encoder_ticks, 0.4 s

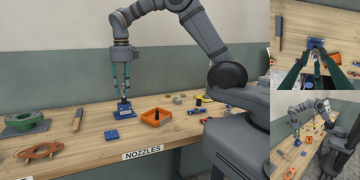R joints -15 -28 28 84 -23 82 149, 501 307 121, -1 0 -100, 77 -64 0, 36. Torso joints 653. Base. Camera -161 481 354, 90 -31 -32, -33 -94 -2
1879,1734,2364,2999,1785,2977,3741,36,653,0,0,2048

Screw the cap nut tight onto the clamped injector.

1914,1683,2375,2981,1776,2987,3192,36,653,0,0,2048
